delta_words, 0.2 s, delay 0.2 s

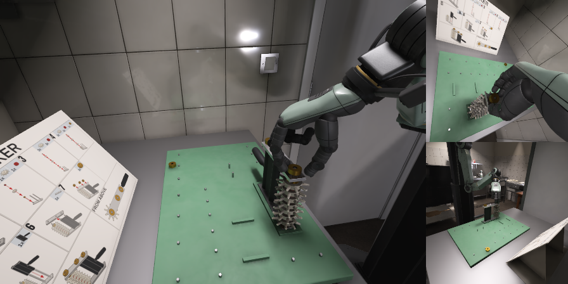R 161 233 336, 0 100 0, -85 0 52, 28, tips 19 33 148, 31 80 150, 7 80 150, -13 48 79. Base. Camera 422, -2 46 89, 100 4 0

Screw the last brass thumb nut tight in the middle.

R left 2 up 16 away 1 open 6t500497500i500502500m501503499r500500500 B500500500
